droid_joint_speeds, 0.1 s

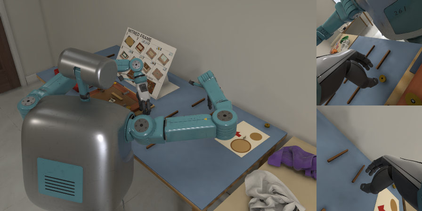R joints 139 79 -113 107 66 -75 60, 566 -470 83, 0 1 -100, 87 -50 0, 38, tips 15 20 124, 24 73 125, 7 73 125. L joints 116 -7 -90 67 131 -77 -69, 440 -140 73, 0 0 -100, 76 65 0, 37, tips 15 -21 124, 24 -73 125, 7 -73 126. Torso joints 125. Base. Camera -716 -522 973, 79 21 -58, 26 -97 0

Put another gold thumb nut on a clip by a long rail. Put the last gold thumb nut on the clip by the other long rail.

[0.00, 0.00, 0.00, 0.00, 0.00, 0.00, 0.00, 0.61, 0.000, 0.000, 0.000, 0.000, 0.000, 0.000, 0.000, 0.000, 0.000, 0.00, 0.00, 0.00, 0.00, 0.00, 0.00, 0.00, 0.61, 0.000, 0.000, 0.000, 0.000, 0.000, 0.000, 0.000, 0.000, 0.000, 0.000, -0.001, -0.004, 0.01]
